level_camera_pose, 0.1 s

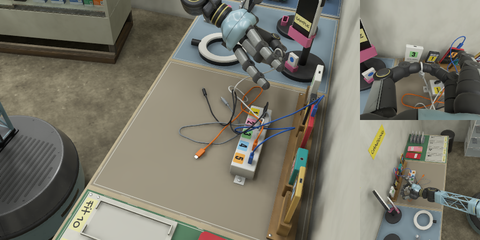R 255 573 744, 78 34 -52, -47 -20 -86, 0, tips 0 -11 159, 30 99 175, 0 8 161, -30 98 175. Camera 721, 0 73 68, 100 1 0
R564643436578534448453480414000t500500500i500500500m500500500r500500500

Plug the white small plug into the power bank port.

R553646440577542452456479412000t500507496i500499501m500488493r500498500
